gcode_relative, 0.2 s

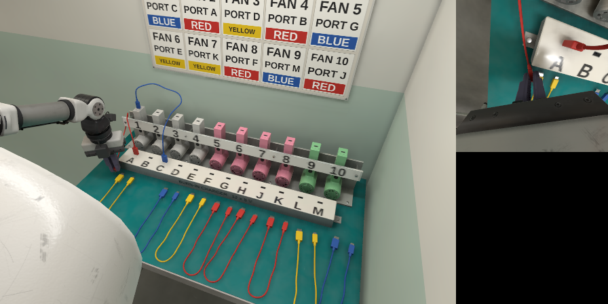R 686 356 32, 3 -5 -100, 53 -85 6, 7. Base. Camera 186 -261 691, 69 31 -65, 40 -92 -1

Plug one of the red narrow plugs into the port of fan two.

G91 G1 X-4.4 Y-27.8 Z5.0 A0.5 B0.5 C14.2 S0.0
